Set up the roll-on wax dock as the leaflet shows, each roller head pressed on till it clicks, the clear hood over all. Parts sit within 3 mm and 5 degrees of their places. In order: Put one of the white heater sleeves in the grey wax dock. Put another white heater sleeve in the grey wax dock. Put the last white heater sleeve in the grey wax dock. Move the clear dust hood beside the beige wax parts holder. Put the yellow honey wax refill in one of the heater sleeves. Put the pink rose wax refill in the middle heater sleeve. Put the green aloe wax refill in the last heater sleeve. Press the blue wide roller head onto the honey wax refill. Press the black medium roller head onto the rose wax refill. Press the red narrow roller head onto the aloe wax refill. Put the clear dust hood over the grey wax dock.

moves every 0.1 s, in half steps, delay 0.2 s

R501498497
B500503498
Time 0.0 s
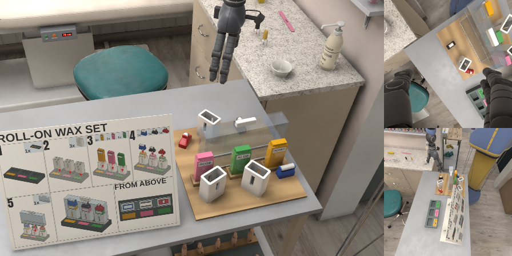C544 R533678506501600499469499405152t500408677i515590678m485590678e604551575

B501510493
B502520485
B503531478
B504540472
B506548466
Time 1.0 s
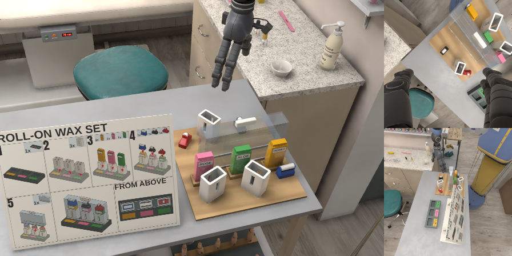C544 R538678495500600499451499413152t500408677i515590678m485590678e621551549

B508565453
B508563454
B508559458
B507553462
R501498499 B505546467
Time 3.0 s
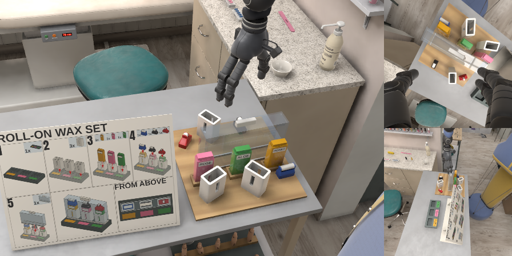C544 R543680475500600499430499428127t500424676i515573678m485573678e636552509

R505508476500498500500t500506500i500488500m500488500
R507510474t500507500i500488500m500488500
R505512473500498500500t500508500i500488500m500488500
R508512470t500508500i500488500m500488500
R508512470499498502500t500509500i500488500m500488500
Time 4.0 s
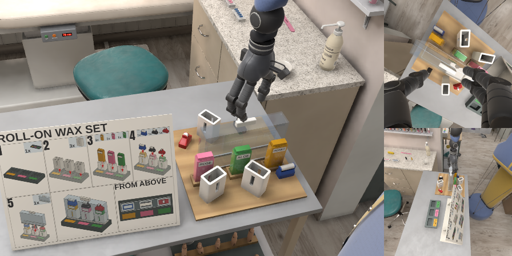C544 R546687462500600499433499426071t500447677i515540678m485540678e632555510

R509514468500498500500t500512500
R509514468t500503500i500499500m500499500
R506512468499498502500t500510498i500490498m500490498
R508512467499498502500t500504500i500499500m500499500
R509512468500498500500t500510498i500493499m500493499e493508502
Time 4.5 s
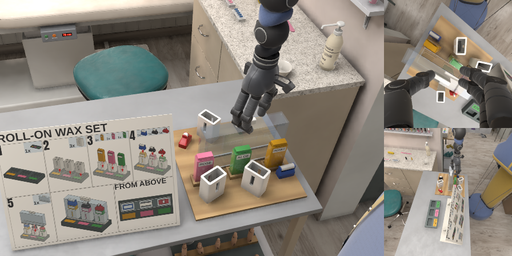C544 R549691454499600498434498425048t500461676i515532677m485532677e629559510

R508512467500498500500t500501501i500504501m500504501e489506501
R508512467500496500500
R509514468
R508514470500498500500
R509512468
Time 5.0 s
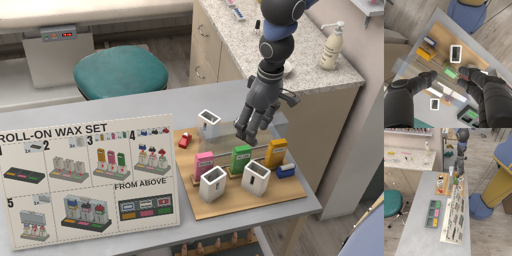C544 R551695446499600498436498423048t500464677i515534678m485534678e624561510

R509512468500498500500
R508514470
R507514471499498502500
R507516474
R506518478500498500500
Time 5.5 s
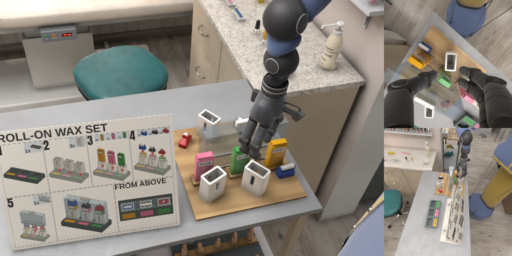C544 R553700438499600498437497422048t500464677i515535678m485535678e619565510

R503518484e493516502
R502518489e494512500
R501516493
R501514496
R500512497
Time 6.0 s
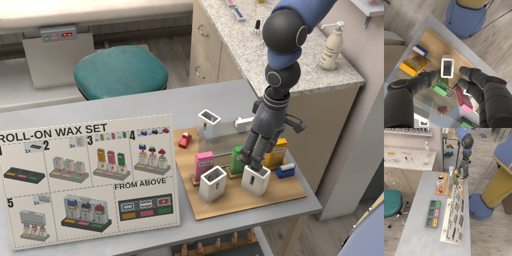C544 R554705436499600498438498422048t500464677i515535678m485535678e615569510

R500510497
R500508497
R500506497
hold
hold
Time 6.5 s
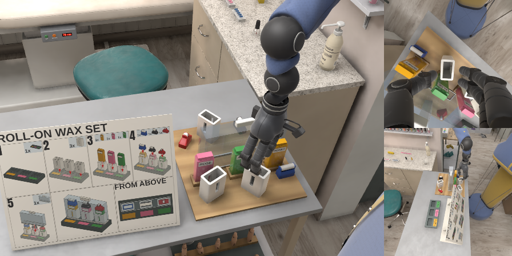C544 R554708436499600498438498422048t500464677i515535678m485535678e614571511

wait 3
R500496494
hold
R500496494
hold
hold
R498514499
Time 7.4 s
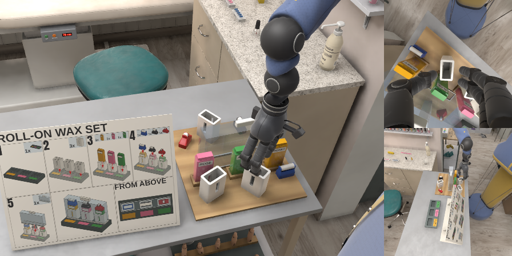C544 R554708435499600498438498422048t500464677i515535678m485535678e614571511

R497532503
R497540503
R498540499
R500536497e499524502
R501528496e502522501
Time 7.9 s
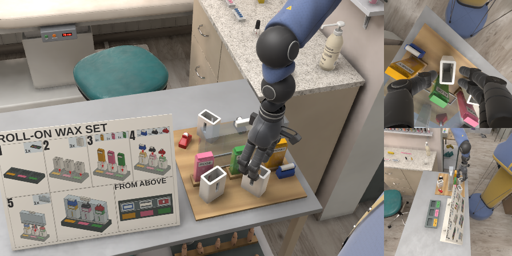C544 R553717436499600498438498422048t500464677i515535678m485535678e613578511

R501512496e509514502
R500502497
hold
R500498497t500505500i500496500m500496500
Rt500508500i500493500m500493500
R500500497t500506499i500495499m500495499
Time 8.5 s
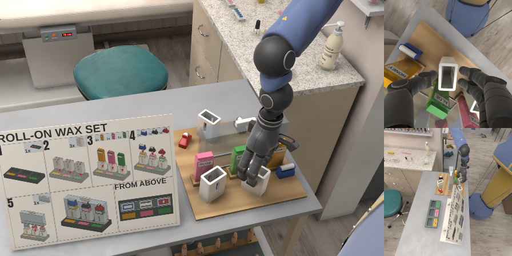C544 R554720436499600498438498422048t500464677i515535678m485535678e612581511

Rt500503500i500497500m500497500
Rt500499500i500495500
Rt500508498i500495499m500495499
Rt500516495i500489497m500488497
Rt500523492i500485495m500484495
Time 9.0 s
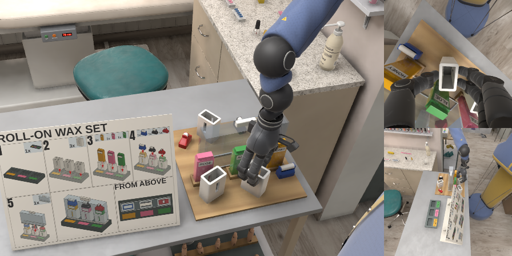C544 R554720436499600498438498422037t500469677i515529678m485530678e612581511

hold
Ri500484495m500483495
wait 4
R500470497
R500440497
R498408496e527434500
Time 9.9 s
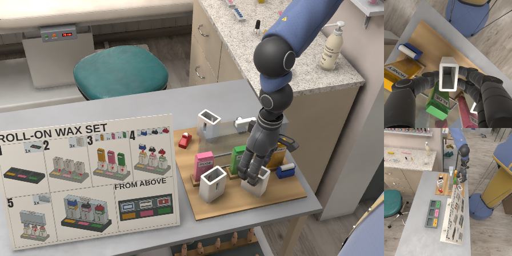C544 R554720436499600498438498422033t500472676i515528678m485528678e612580511

R501386496e531414495
R501372496e535404491
R498368496e542404489
R498368496e546406484
R497368497e548410481
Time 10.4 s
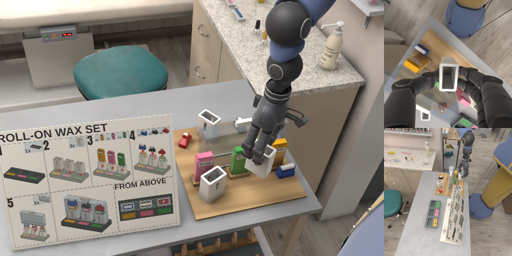C544 R554692436498600498438497422033t500472676i515528678m485528678e619557509

R489370498500498500500e547414477
R472374502500494500500e536418473
R444392507500488497500e504432474
R414414513500484497500e470450477
R388446519500480497500e442470481
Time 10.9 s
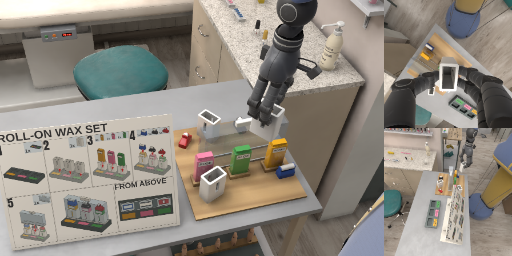C544 R550658437498600498441497419033t500472676i515528678m485528678e627533502

R377474523500476500500e424486481
R374492523500474500500e415498482
R375498521502476501500e412504482
R377502520502476501500e409508479
R378500521502476501500e412504474
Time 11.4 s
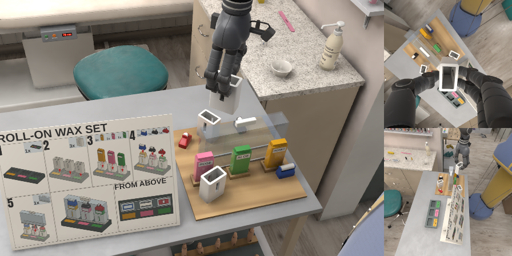C544 R518649443500600497459497409033t500472676i515528678m485528678e604528496

R375502521500476503500e410506469
R375502521500474503500e410508467
R374502523503474503500e407510461
R374502523503476503500e406512455
R375502521502476501500e406512450
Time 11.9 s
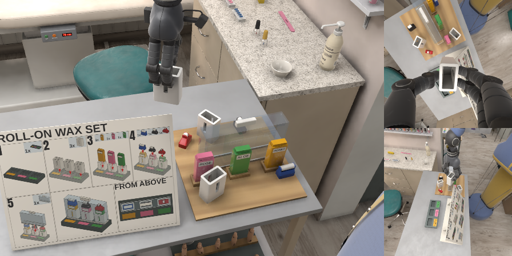C544 R484650450501600496481497402033t500472676i515528678m485528678e578529486

R377502523502476501500e404514443
R375502521502476504500e402518436
R377504523502476504500e400522429
R377506523503476503500
R381512521503476503500
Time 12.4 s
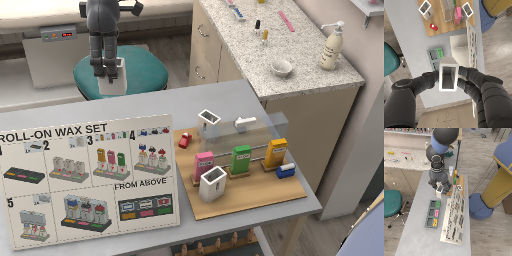C544 R450651457502600496504496400033t500472676i515528678m485528678e551532469

R392528517503478503500
R408544518503482503500
R433562513503486503500
R452572509503490503500e442592463
R475574505503494503500e459586480
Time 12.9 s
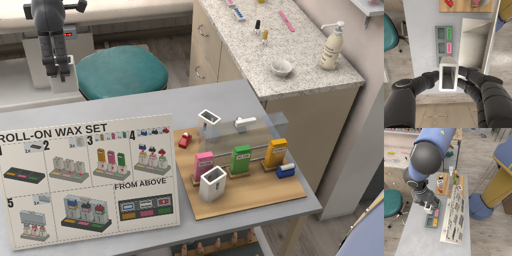C544 R419661464502600496525496403033t500472676i515528678m485528678e526547449

R489574504
R497572500
R501568498502500501500e483566496
R503566497e484572497
R503566497e486570495
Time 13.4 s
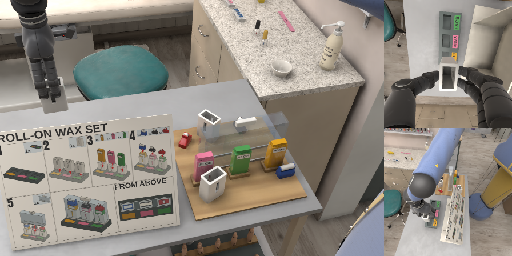C544 R415681465502600497528497404033t500472676i515528678m485528678e520564447

R501564498
R503564497
R503564497
R501562498
R503558497e488572484
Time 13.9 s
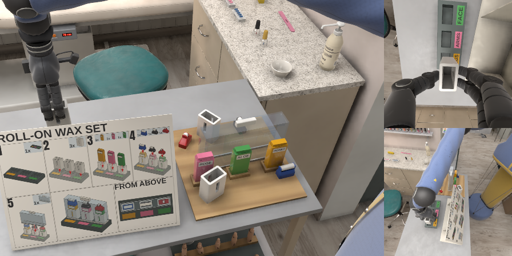C544 R415698465502600497528497404033t500472676i515528678m485528678e518578447

R503546497
R504526498
hold
hold
hold
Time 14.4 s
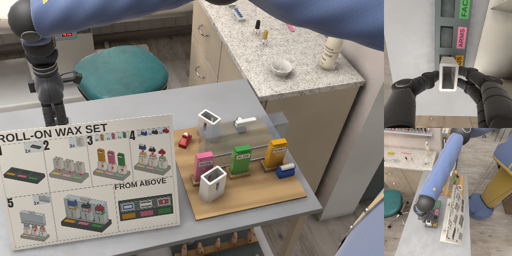C544 R415710465501600498528497404033t500472676i515528678m485528678e518587447

hold
hold
R503498497
hold
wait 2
R505510507497500500500
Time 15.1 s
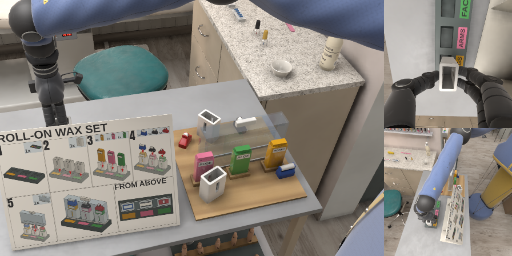C544 R415710465501600498528497404033t500472676i515528678m485528678e518587447

R504522514
R504524511497502500500
R502518501
R503516497
R502518494
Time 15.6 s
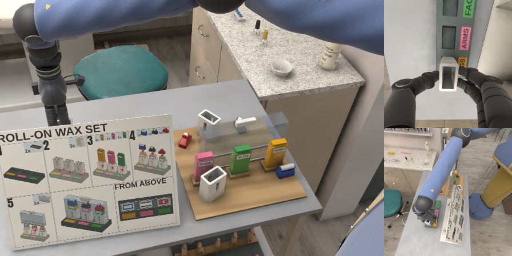C544 R415715468501600495527495404033t500472676i515528678m485528678e517592446

R504518495
R503518497
R503510497
Rt500520493i500483494
hold
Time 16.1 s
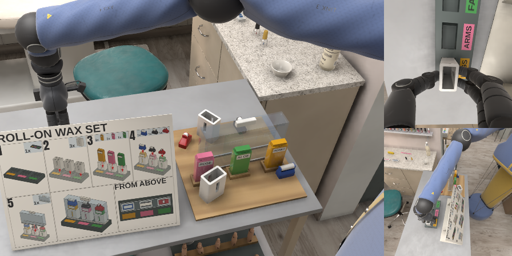C544 R415720468501600496527495404033t500473676i515528678m485528678e516596444

hold
Rt500510497i500491498m500491498
R504500498t500499500i500500501m500499500
Rt500498500i500501500m500501500
Rt500497500i500503500m500503500
R505500497t500497500i500504500m500504500
R505494497t500497500i500504500m500504500
R505470497t500497500
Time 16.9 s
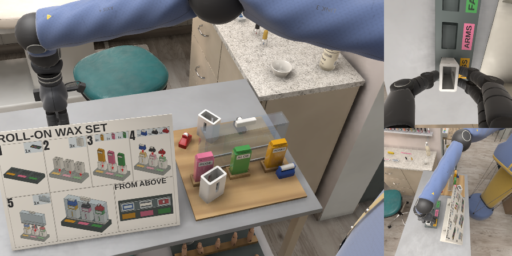C544 R415720468501600495527495404040t500469676i515531678m485531678e516596444

R503442497t500497500m500501500
R503408497
R505388494
R504374498
R507374495
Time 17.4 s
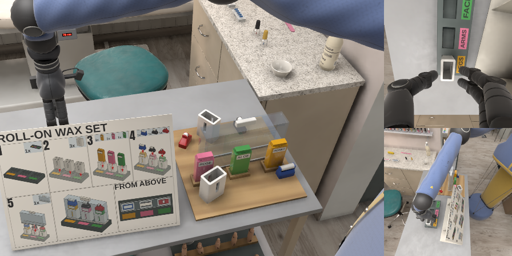C544 R415702468501600496527496404046t500465676i515534678m485534678e520583449

R516374490498504499500
R533380486500510497500e528418519
R561402476500518497500t500499501
R586424469498526499500t500496501i500504500m500504500e576432571
R605452464500532500500t500488500i500512500m500512500e587454583
